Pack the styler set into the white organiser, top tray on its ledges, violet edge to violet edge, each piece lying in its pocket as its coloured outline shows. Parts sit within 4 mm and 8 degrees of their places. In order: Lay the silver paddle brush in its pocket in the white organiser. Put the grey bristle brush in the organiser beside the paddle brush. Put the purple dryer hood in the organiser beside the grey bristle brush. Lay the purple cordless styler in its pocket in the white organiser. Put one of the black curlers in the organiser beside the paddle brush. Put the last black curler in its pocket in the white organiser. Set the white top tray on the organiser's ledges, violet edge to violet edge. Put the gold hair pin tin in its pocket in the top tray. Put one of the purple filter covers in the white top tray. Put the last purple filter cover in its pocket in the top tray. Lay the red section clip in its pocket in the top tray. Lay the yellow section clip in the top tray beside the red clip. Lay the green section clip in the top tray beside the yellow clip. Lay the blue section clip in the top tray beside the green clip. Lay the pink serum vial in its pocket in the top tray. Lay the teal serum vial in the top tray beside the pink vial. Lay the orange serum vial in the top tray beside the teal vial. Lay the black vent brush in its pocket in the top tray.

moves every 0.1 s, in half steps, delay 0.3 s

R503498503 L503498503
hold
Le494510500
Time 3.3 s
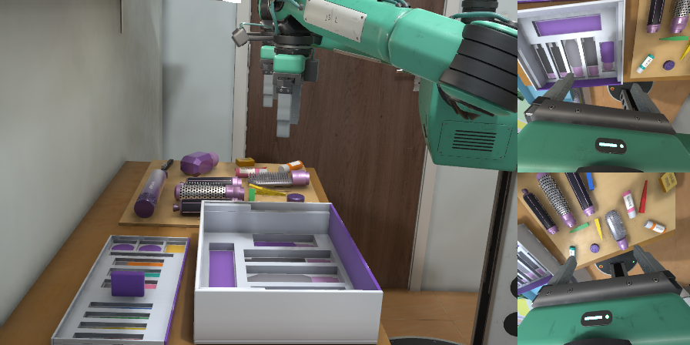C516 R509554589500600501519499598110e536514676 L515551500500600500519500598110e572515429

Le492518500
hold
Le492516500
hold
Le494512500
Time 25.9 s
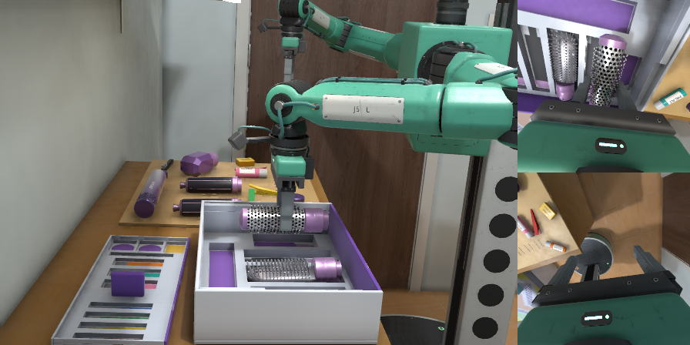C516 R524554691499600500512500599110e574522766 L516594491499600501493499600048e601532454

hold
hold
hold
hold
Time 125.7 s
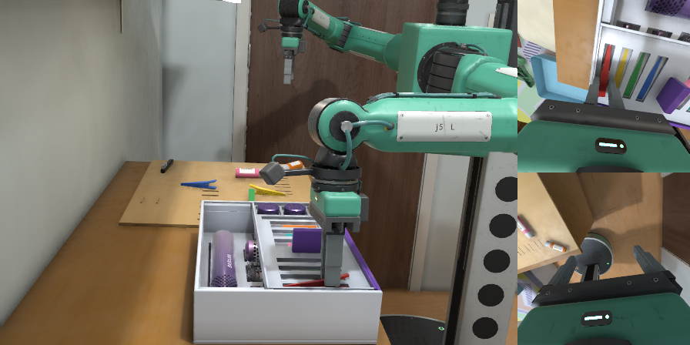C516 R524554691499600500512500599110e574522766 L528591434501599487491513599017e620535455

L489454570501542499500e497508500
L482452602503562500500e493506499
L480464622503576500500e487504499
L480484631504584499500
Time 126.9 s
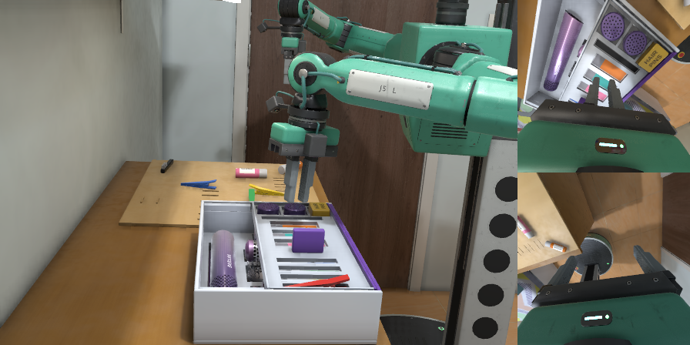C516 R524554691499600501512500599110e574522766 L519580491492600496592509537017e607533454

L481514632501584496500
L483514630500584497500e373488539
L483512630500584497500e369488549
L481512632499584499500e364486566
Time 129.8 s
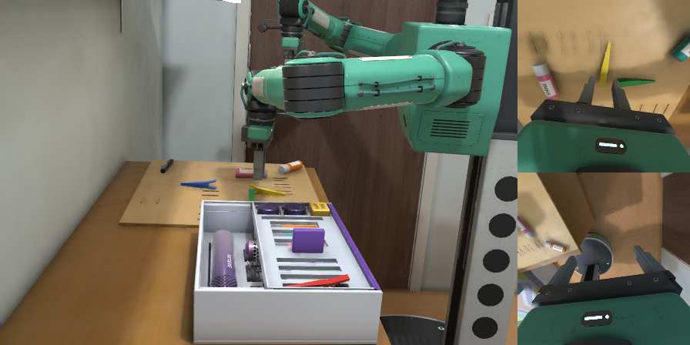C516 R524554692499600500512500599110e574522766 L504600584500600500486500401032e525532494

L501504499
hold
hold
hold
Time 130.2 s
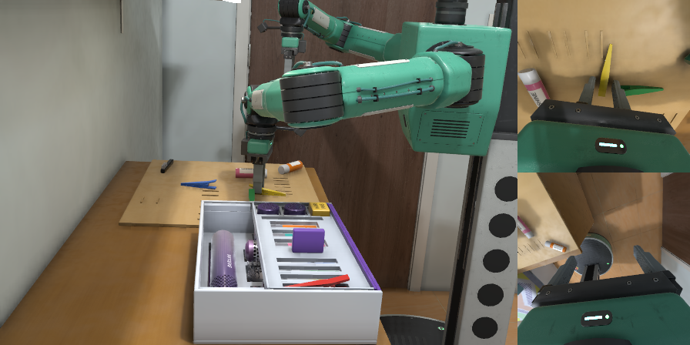C516 R524554692499600500512500599110e574522766 L504607584500600500486500401032e525536495

L501498499500500500479
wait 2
L503498500500500500497
hold
L503498500500500500497
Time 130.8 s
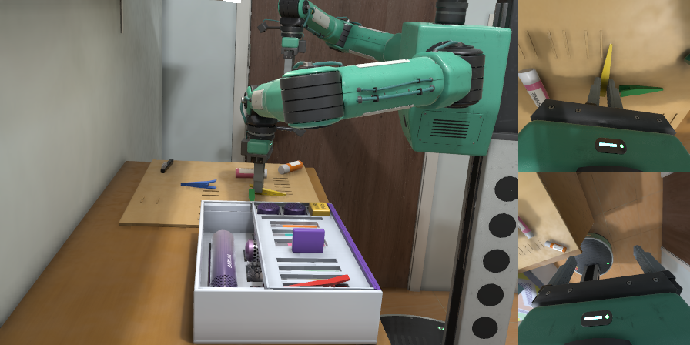C516 R524554692499600500512500599110e574522766 L504607584500600500486500401013e525536495

L501486499500500500497
L501466496500500500497e501480496
L505452474500484500506e515470478
L513448440500458500500
L517452408500436500500
L521462389500424500500
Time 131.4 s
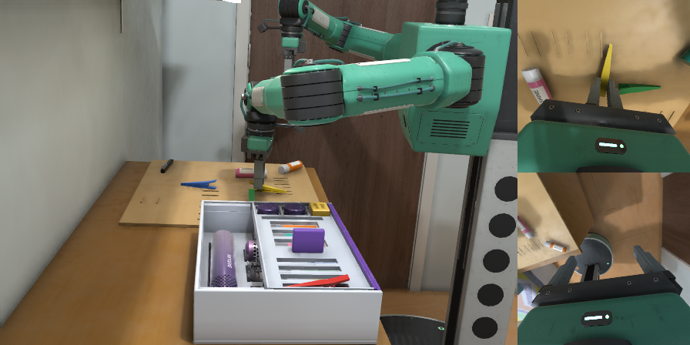C516 R524554692499600500512500599110e574522766 L504604584500600500486500401013e525534494

L522466382500420500500
L522468379499420499500
L520470381499420499500
L522470382499418499500
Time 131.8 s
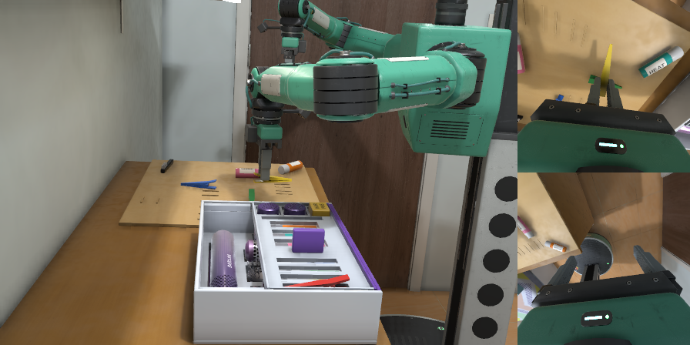C516 R524554692499600500512500599110e574522766 L507594566500600501529501404013e539530479

L523472381497418500500
L523474381499420501500
L522474379500418500500
L522478379499418499500
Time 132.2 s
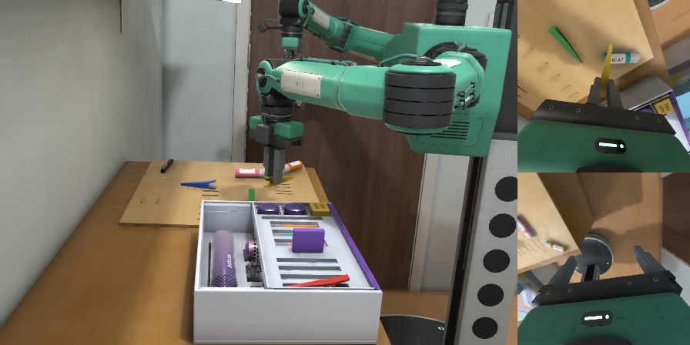C516 R524554692499600500512500599110e574522766 L512587540500600501580500439013e564530463

L522480379499418499500
L522480379497418500500e588512493
L523480378497418500500e578516497
L522482379500418500500e569514500
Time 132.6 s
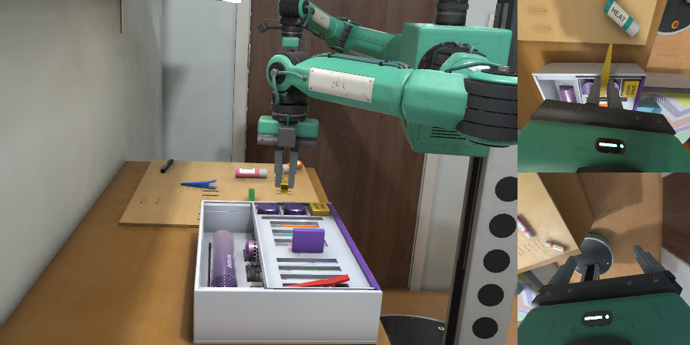C516 R524554691499600500512500599110e574522766 L517582513500600501600500497013e590531455

L522482379500418500500e557510502
L522484379497416500500e544508503
L523490381497416500500e538508504
L523498381497418500500e533506504
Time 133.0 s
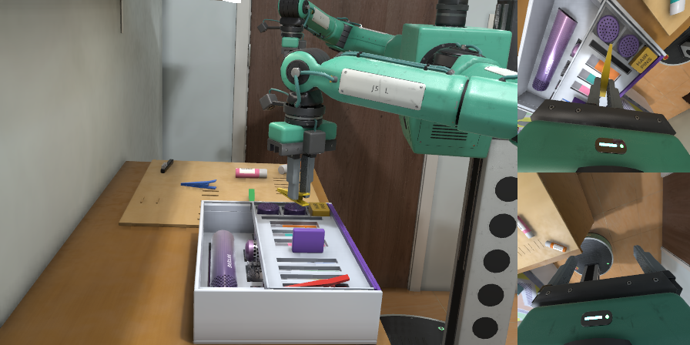C516 R524554691499600500512500599110e574523766 L521578486500600501582500557013e608534454

L522514385497422500500e523502502
L519530396497426500500e517500503
L516540423497444500500e507502501
L506542462499474501500
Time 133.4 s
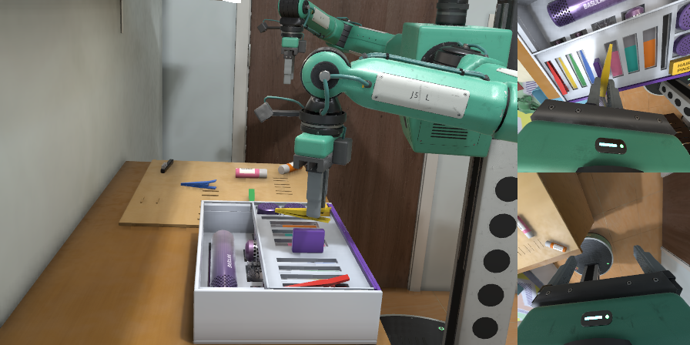C516 R524554691499600500512500599110e574522766 L526577460500600501532499595013e618536455

L503532489
L503512500
hold
hold
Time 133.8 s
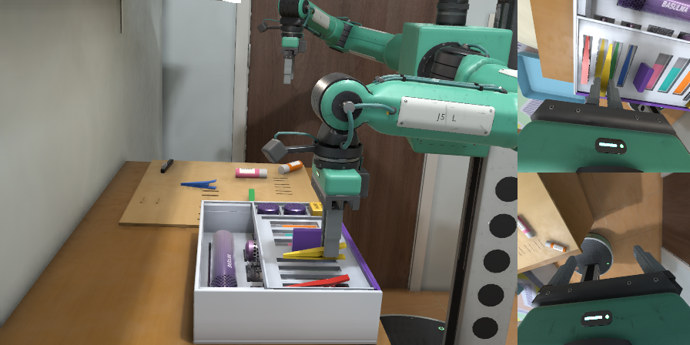C516 R524554691499600501512500599110e574523766 L529585443500600501492500600013e621536455

hold
hold
hold
L500496506
hold
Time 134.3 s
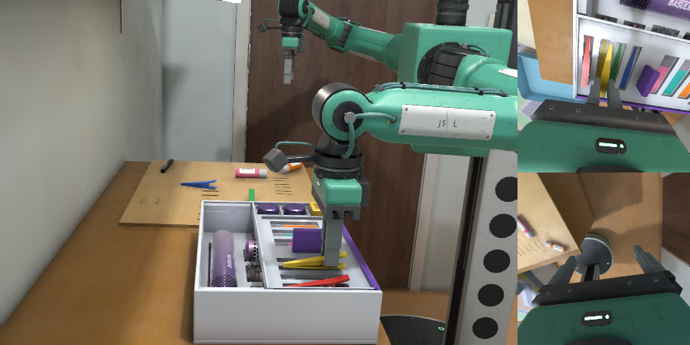C516 R524554691499600500512500599110e574523766 L529587443500600500492500600013e621536455

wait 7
L503498500
hold
hold
hold
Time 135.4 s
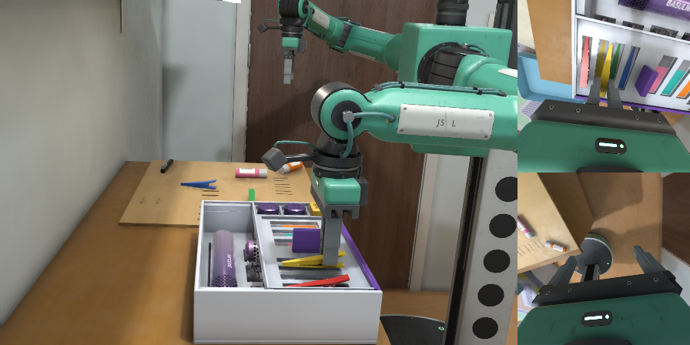C516 R524554691499600500512500599110e574523766 L529587443500600500492500600013e621536455

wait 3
L504498490501502490500
L504500482501502482500
L500508486500502486500
L501512496
L501508501
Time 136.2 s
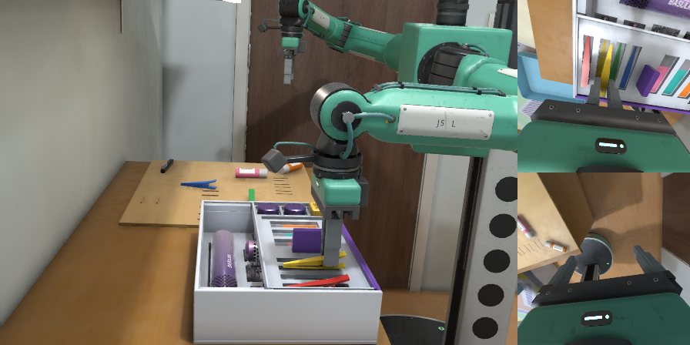C516 R524554691499600500512500599110e574523766 L529587442503600501493500600013e619536455

L500504503500500503500
L500508503500500511500
L503510503499500518500
L504506501497500514500
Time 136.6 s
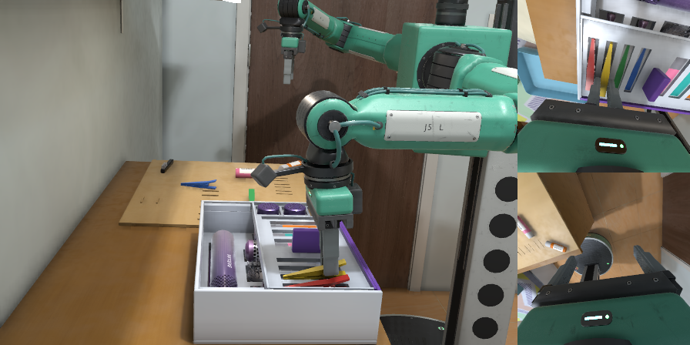C516 R524554691499600500512500599110e574523766 L529589440509600501493500600013e616535455

hold
hold
hold
L503498503500500500510
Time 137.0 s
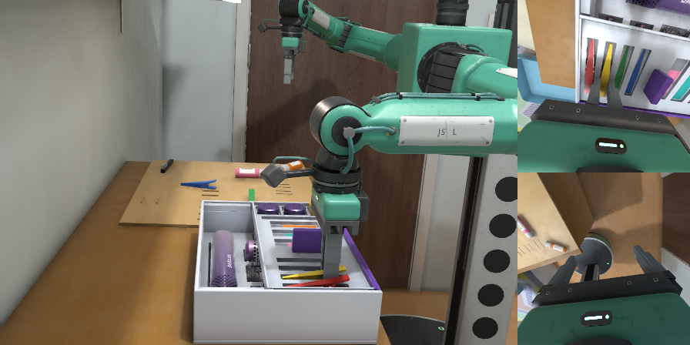C516 R524554691499600500512500599110e574523766 L529591440500600500493500600013e621535455

L504498501500500500504
L503492500
L501482501
L501468504
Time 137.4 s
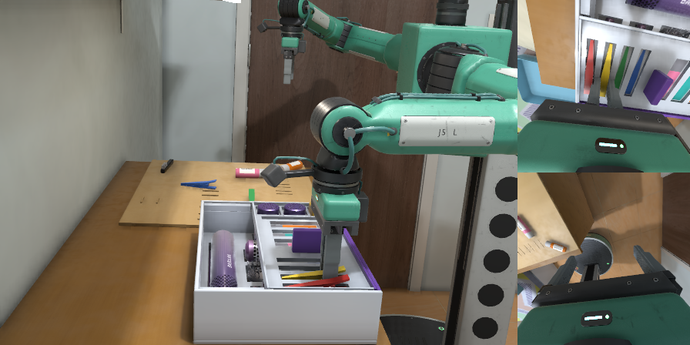C516 R524554691499600500512500599110e574523766 L528592440500600500493500600014e621535455

L500454508
L495446534501490501500e490504499
L483448575501474501500e480506498
L478464607500462500500e473500496
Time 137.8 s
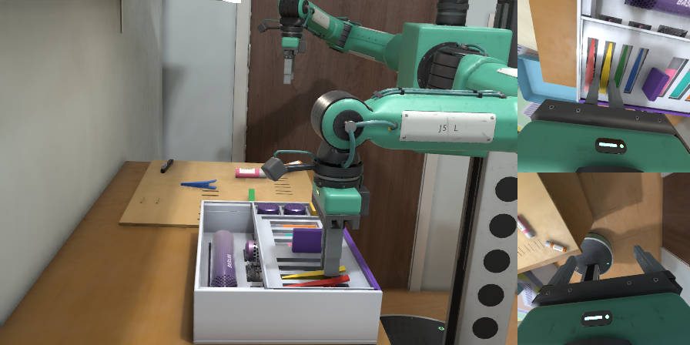C516 R524554691499600501512500599110e574523766 L529588440500600500493500600017e621535455

L474484625500458500500e467496496
L474500631500456500500e460492495
L474508631501456501500e450494497
L474514631501456501500
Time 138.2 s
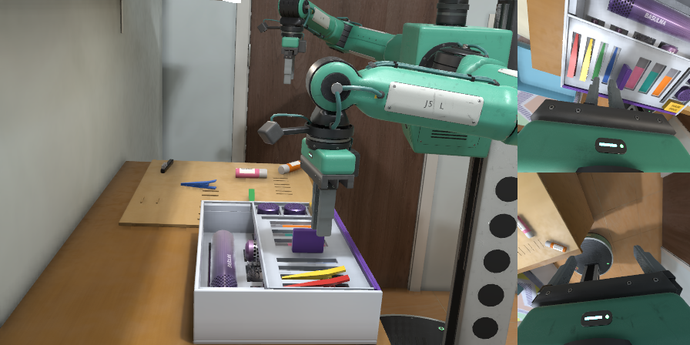C516 R524554691499600501512500599110e574523766 L525578454500600500477500597017e618536455

L473514632501456501500
L474516633501456501500
L474514633503456500500
L474514633503456500500
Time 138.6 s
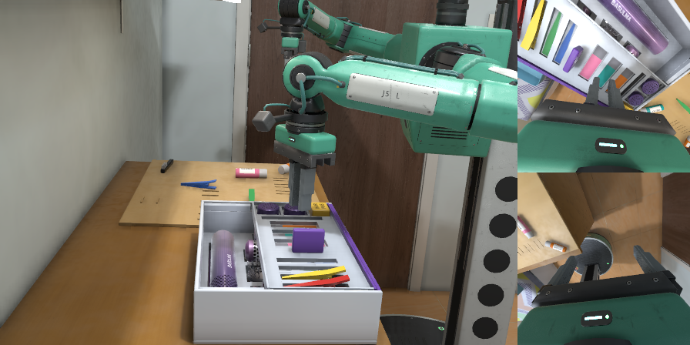C516 R524554691499600501512500599110e574522766 L520580482500600499446500584017e608534454

L474514631501456501500
L474514631501456501500
Re497500497 L474514631501456501500e376486542
L474514631501456501500e374482553
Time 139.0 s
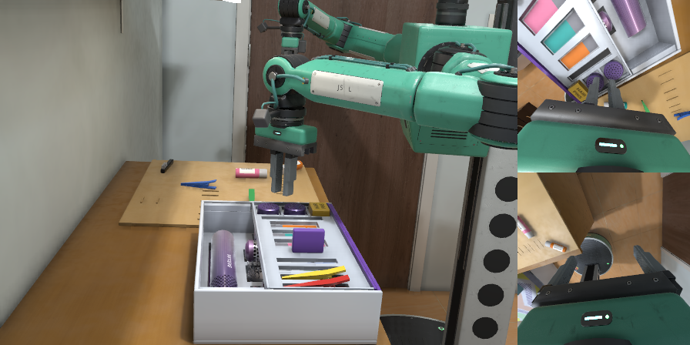C516 R524554691499600501512500599110e574522766 L513583511500600500422500562017e588531455

L474512628501456501500
L474514628503456500500
L475514624501458501500
L479510602501464501500
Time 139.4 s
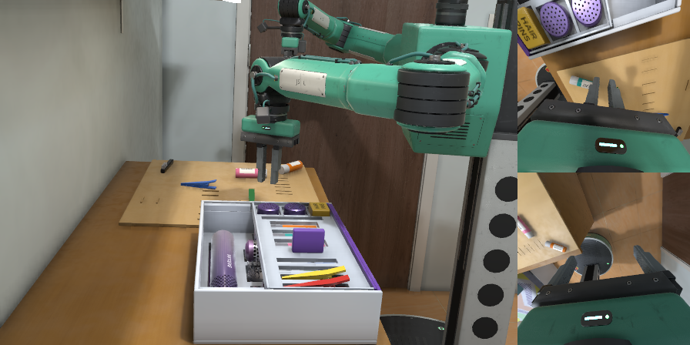C516 R524554691499600501512500599110e574523766 L507587539500600499406500533017e562528464

L487506574501474501500
L492504543501484501500
hold
L501498501500498500500
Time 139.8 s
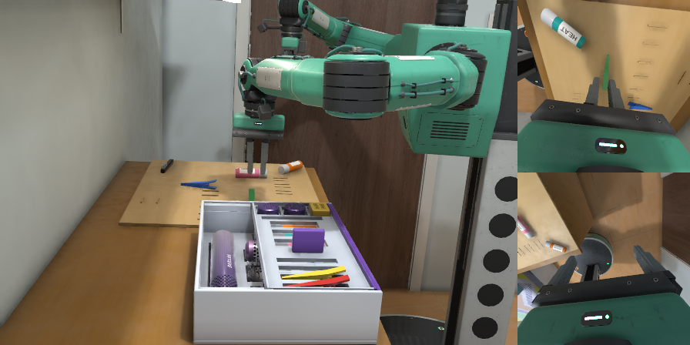C516 R524554692499600500512500599110e574523766 L502590565500600500400500503017e538528480

L501498499
hold
hold
hold
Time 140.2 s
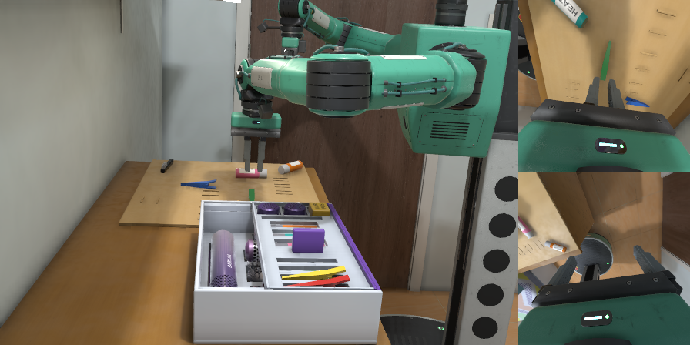C516 R524554692499600500512500599110e574523766 L501591571500600500400500496017e534529484

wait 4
L503500497
hold
L501498499
hold
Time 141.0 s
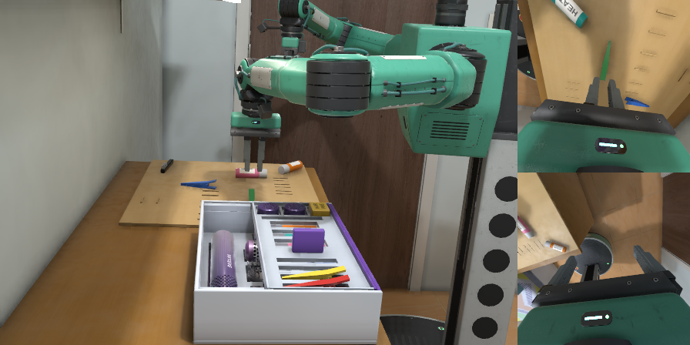C516 R524554692499600500512500599110e574523766 L501591571500600500400500496017e534529484

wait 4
L501520501500500500515e496504501
L501542501500502500500e494512503
L503556500e494518506
L503560500
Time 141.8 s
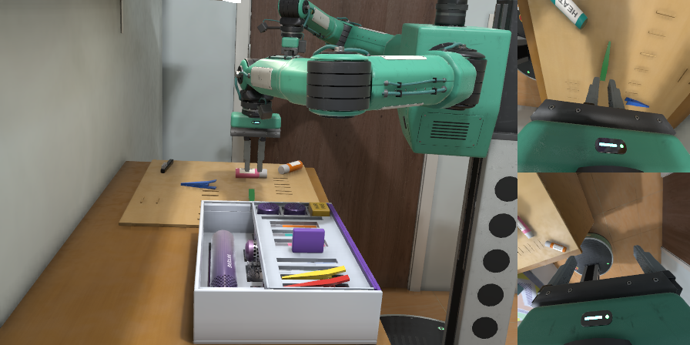C516 R524554692499600500512500599110e574523766 L501591570500600500400500496017e534529484

L503550500
L501534499501500501500
L501516499
hold
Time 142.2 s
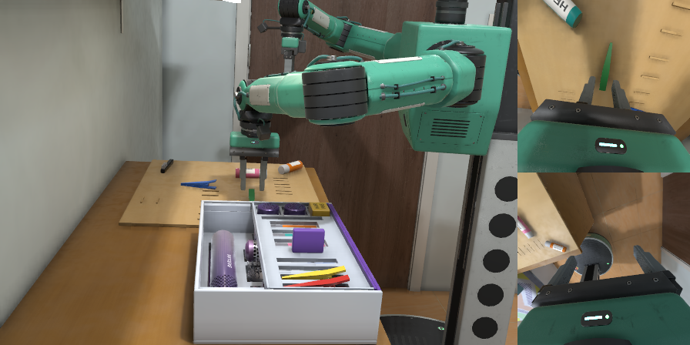C516 R524554692499600500512500599110e574522766 L501604571500600499400500496032e533532485

hold
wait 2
L503498500500500500479
hold
hold
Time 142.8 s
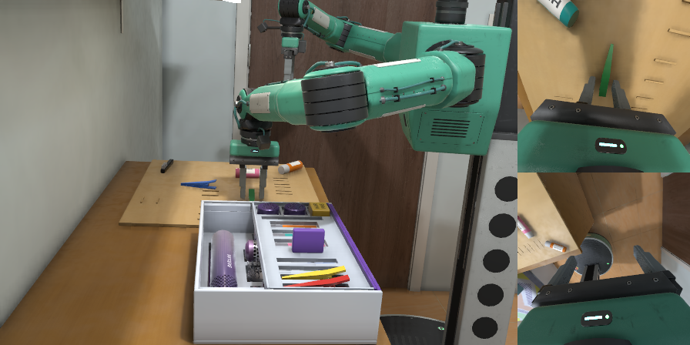C516 R524554692499600500512500599110e574522766 L500607571500600500400500496032e533535485

hold
L501486499500500500497
L501462496500500500497
L506442470500508500497
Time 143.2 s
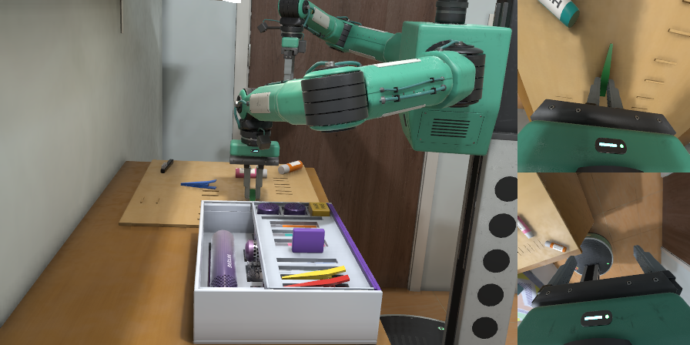C516 R524554692499600500512500599110e574522766 L501607571500600500400500496013e533535485

L517434430500526500497
L525436399500538500497
L529442383500542500497e603480424
L530452379499544499497e609488430
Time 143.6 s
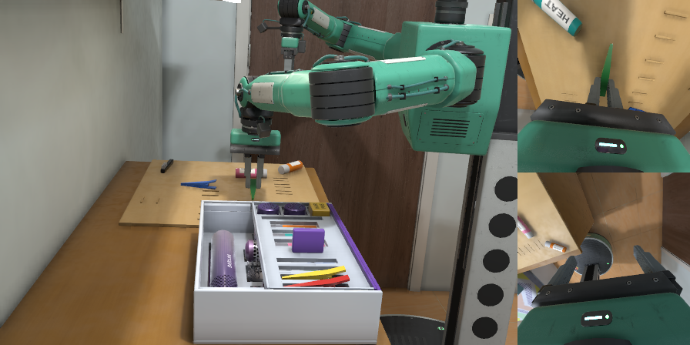C516 R524554692499600500512500599110e574522766 L501598566500600500400500502013e536532482

L530458376499544499497e616494440
L530466374499546499497
L530472371499548499497
L530476371499548499497
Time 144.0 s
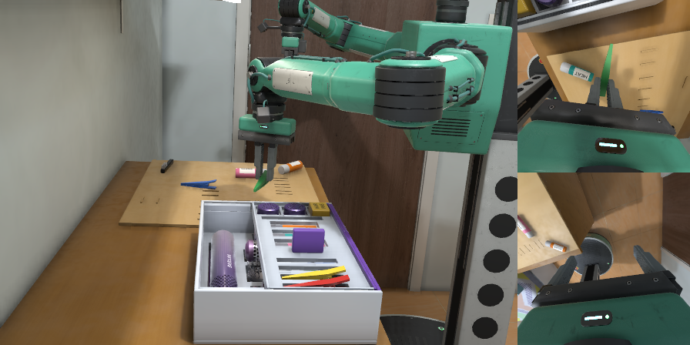C516 R524554691499600500512500599110e574521766 L507587541500600500406500533013e558528466

L531480369499546499497
L531482369497546500497
L530484371497548500497
L530484371499548499497e582516498
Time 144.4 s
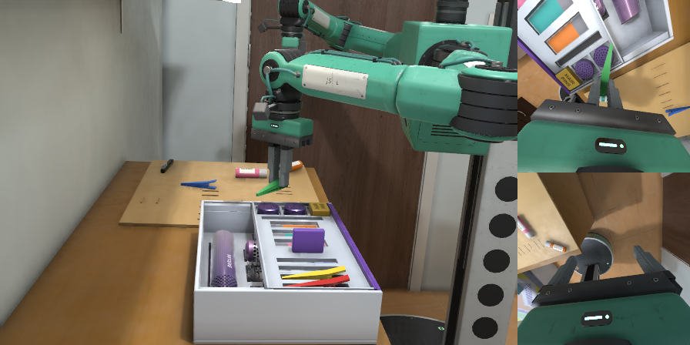C516 R524554691499600500512500599110e574522766 L514581512500600501423500564013e585530456

L530484371499548499497
L530486368500548500497
L531490369499548499497
L530504379497544500497e540510505
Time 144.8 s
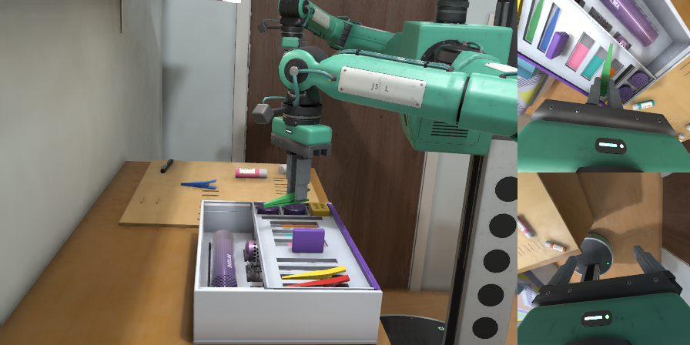C516 R524554691499600500512500599110e574522766 L520578484500600501451499587013e606532454

L525526396497540500497
L518542426497530500497
L509548464497514500497
L503536489497502500497
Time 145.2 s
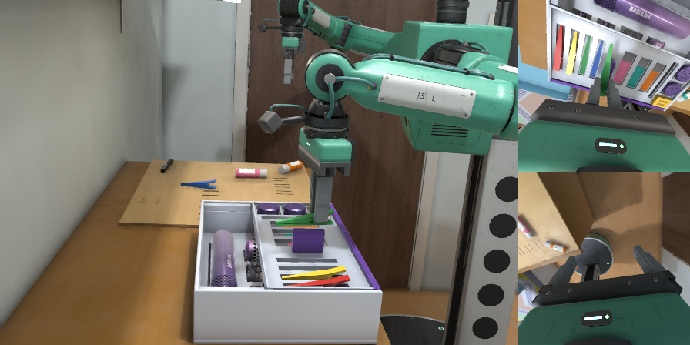C516 R524554691499600500512500599110e574522766 L527578457500600501483499599013e618535455

L500516500499500501497
L500502503500500500506
hold
hold
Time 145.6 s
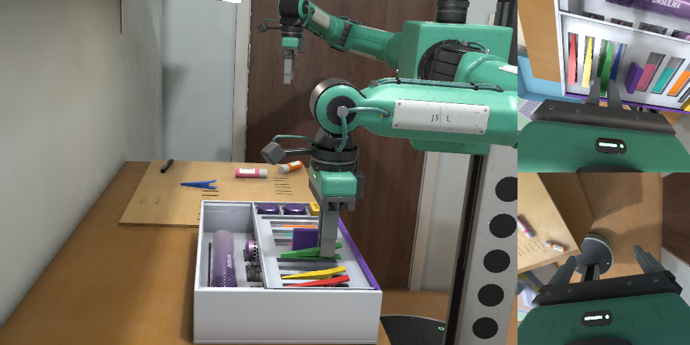C516 R524554691499600500512500599110e574522766 L528587449500600500492500600013e621534455

hold
hold
L501496504
hold
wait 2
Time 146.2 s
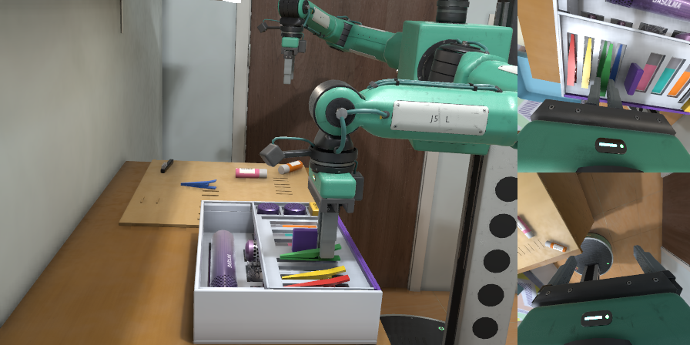C516 R524554691499600500512500599110e574522766 L528587449500600500492500600013e621534455

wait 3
L504498493500500492500
L505502483501498482500
L504508487501498484500
L501512496
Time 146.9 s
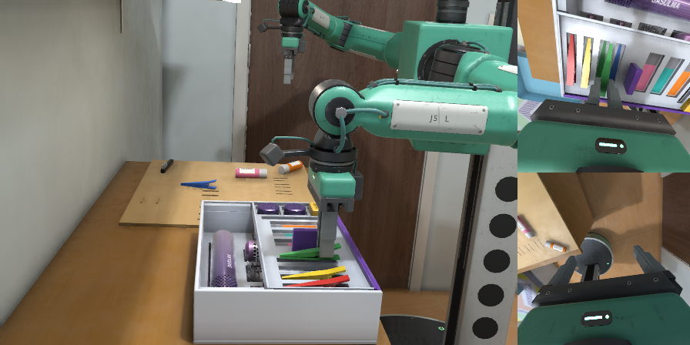C516 R524554691499600500512500599110e574522766 L528587449501600500492500600013e621534455

L500510500
L499506501499500504500
L500506503499500513500
L504510504499500518500e534512505
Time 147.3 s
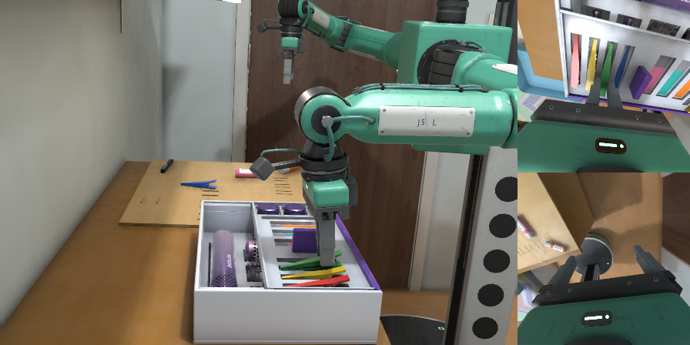C516 R524554691499600501512500599110e574522766 L528589447510600501491500600013e616533455

L506506503499502513500e524512504
hold
L501498501500500500500
hold
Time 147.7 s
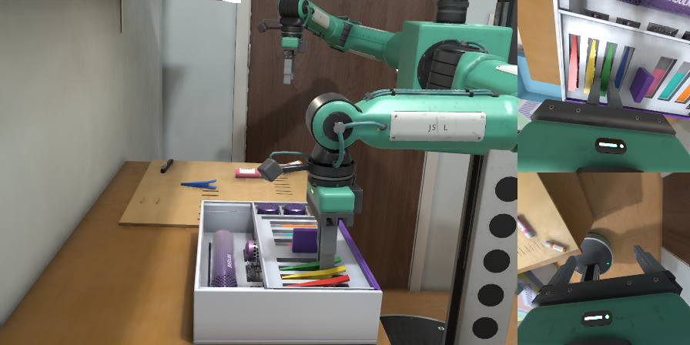C516 R524554691499600500512500599110e574522766 L528591447502600500491500600013e620534455

hold
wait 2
L503498500
hold
hold
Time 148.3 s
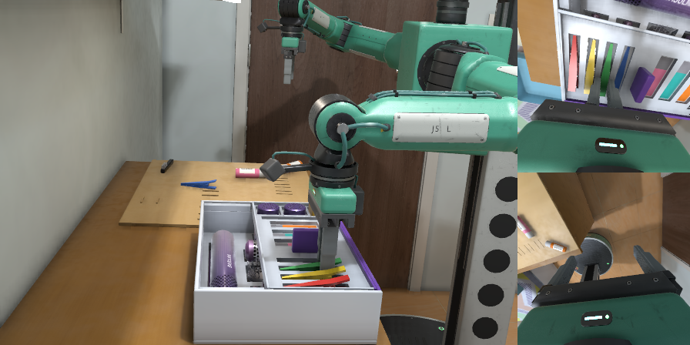C516 R524554691499600500512500599110e574522766 L528592447500600500492500600013e621535455

hold
L503498503500500500510
L503498503500500500504
L501492501
L501482501
L501468501
L501454501
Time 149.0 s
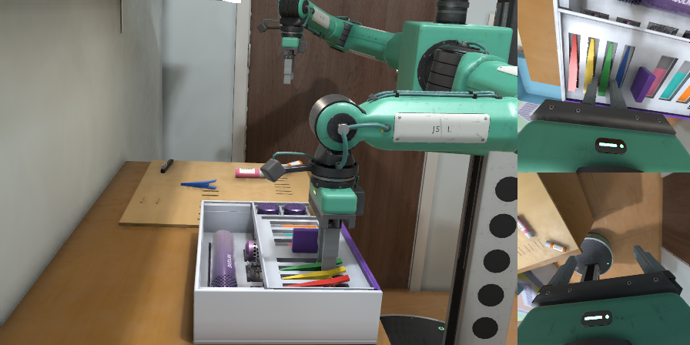C516 R524554691499600500512500599110e574522766 L528592447500600500492500600023e621535455

L493448521
L480448558500502500500
L468460591500504500500
L460482611500506500500e446498495
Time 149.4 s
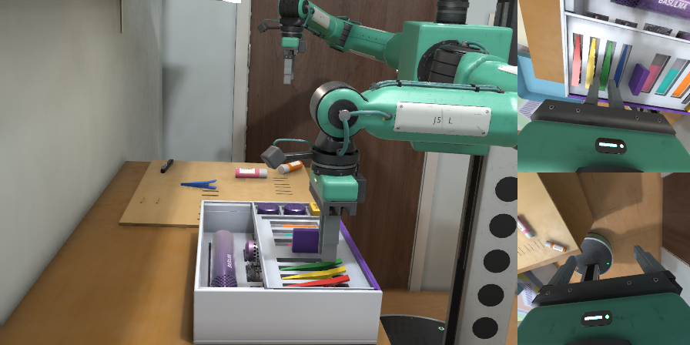C516 R524554691499600501512500599110e574522766 L528587447500600500492500600017e621534455

L456498618500506500500e438498496
L454506620501506501500e431492497
L456510621501506501500
L457512622500506500500
